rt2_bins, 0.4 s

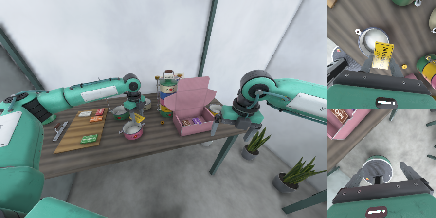R 474 -163 197, 0 0 -100, 0 -100 0, 110. L 568 276 120, -1 1 -100, 93 -37 -1, 49. Base. Camera 140 21 533, 78 19 -60, 23 -97 0

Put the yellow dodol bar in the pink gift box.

0 128 128 128 128 128 128 0 144 52 135 127 127 84 150 128 128 128
